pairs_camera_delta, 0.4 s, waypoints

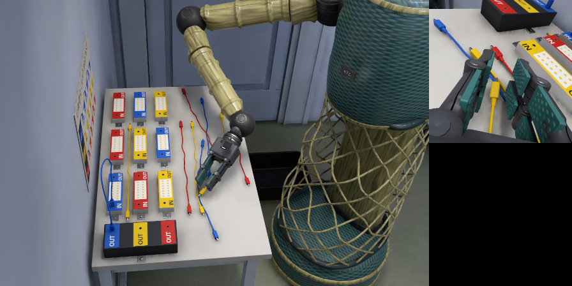R -29 122 1590, -53 80 -29, -83 -41 39, 26. Camera 1219, 4 -73 -68

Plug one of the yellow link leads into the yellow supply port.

position x=-2 y=+7 z=+8 rotation rx=+0.8 ry=-2.3 rz=-2.1
